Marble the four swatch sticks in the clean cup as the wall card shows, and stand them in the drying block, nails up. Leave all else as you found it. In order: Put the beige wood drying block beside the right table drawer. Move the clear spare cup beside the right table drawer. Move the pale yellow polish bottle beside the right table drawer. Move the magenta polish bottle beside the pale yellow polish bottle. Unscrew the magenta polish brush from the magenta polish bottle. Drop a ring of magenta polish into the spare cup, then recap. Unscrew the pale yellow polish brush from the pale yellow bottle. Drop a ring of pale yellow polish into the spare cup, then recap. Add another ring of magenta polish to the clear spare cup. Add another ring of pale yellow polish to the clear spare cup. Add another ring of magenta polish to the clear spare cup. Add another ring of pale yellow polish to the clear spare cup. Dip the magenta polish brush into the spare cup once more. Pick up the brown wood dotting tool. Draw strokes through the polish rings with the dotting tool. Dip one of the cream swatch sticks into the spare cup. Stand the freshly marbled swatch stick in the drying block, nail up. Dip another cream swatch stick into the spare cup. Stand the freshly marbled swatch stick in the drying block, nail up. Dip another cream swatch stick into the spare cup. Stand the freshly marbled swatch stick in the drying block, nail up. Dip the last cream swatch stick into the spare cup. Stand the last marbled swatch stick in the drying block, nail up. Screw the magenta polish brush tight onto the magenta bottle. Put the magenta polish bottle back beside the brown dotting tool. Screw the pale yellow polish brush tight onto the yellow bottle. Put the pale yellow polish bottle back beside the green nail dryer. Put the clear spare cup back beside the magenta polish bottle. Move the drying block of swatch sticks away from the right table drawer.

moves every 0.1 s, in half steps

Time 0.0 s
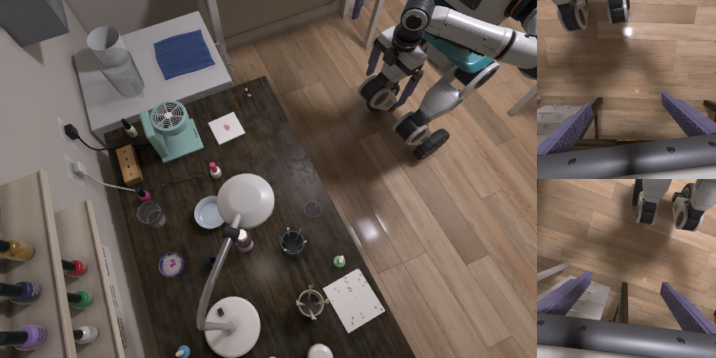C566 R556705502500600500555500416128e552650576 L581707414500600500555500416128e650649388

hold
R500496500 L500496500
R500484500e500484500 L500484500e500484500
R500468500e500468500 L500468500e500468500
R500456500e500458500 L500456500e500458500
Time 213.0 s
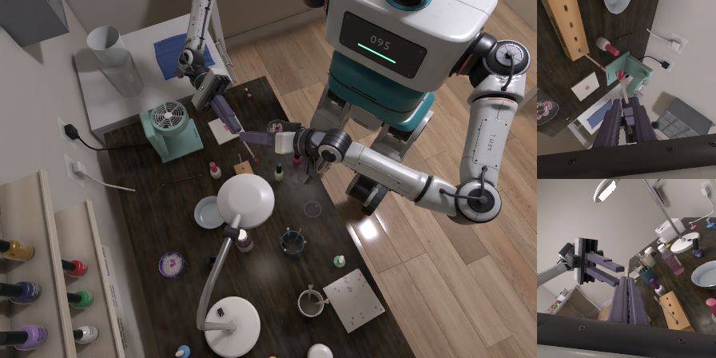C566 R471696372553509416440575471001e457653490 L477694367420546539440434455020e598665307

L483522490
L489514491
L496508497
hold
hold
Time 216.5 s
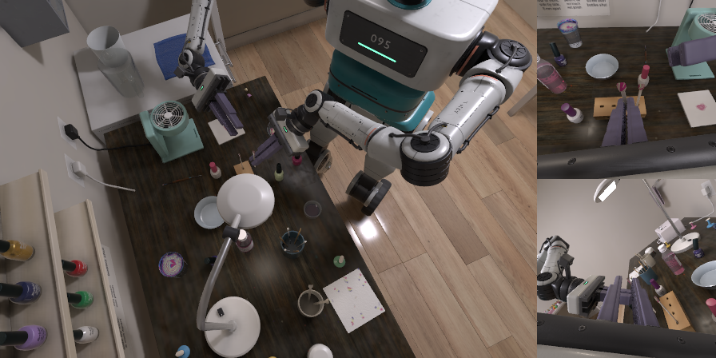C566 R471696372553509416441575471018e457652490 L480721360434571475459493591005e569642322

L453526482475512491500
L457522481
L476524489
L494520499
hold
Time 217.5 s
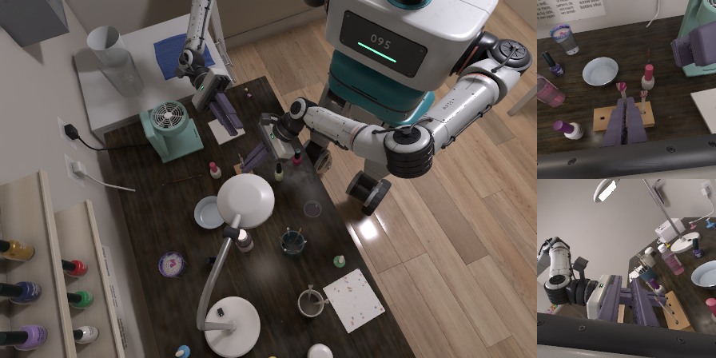C566 R471696372553509416440575471018e457652490 L473727357435571472461500592005e563646327

L498508500
L500510500
L500510500
L500510500
L500510500
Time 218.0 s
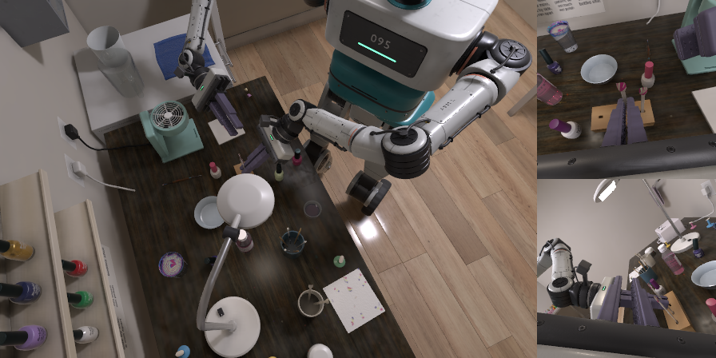C566 R471696372553509416440575471018e457652490 L473730357435571472461500592005e563647328

L500508500
hold
hold
hold
L500508500e500498500
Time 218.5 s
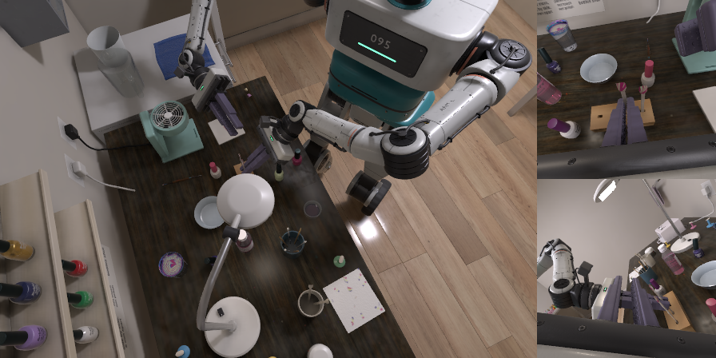C566 R471696372553509416440575471018e457652490 L473731357435571472461500592005e563648328

L500514500e498504502
L500514500e498508502
L500512500500500500510e498508502
L500508500e500502500
hold
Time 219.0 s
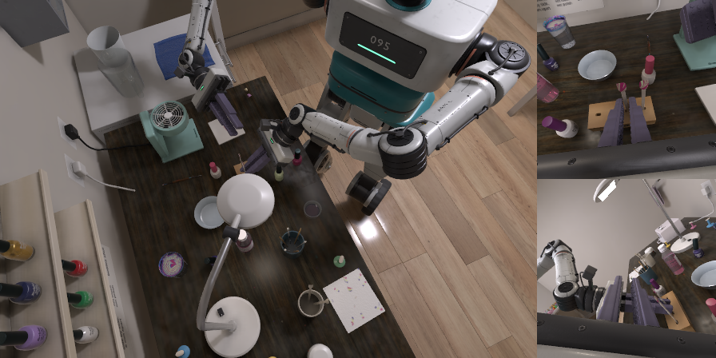C566 R471696372553509416440575471018e457653491 L473734357435571472461500592015e562650329

hold
L502498502
L513494504
L526486511
L542474517
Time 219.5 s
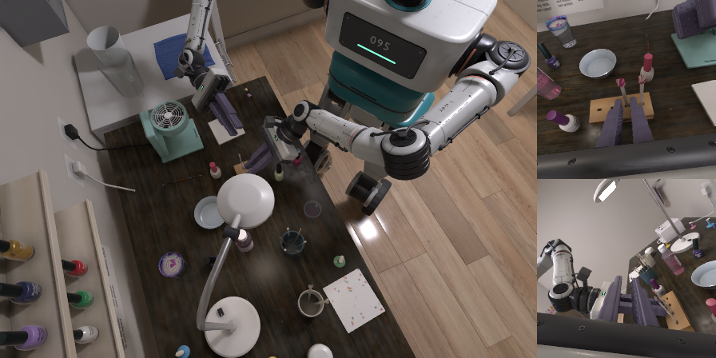C566 R471696372553509416440575471018e458653491 L476732358435571472461500592015e563648328

L554462515500500500513
L554450495501502496500
L550440469501504492500e547434462
L545430442502508488500e567416457
L541426424502508484500
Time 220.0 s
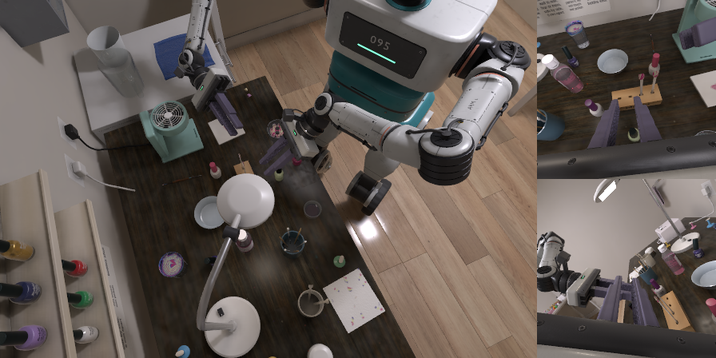C566 R471696372553509416440575471018e458653490 L490716351439575476465502594028e574634319

R500500500 L541430410502510482500
L544440406502510482500
L547454399504510481500
L551470393504512481500e590470478
L552486390504512481500
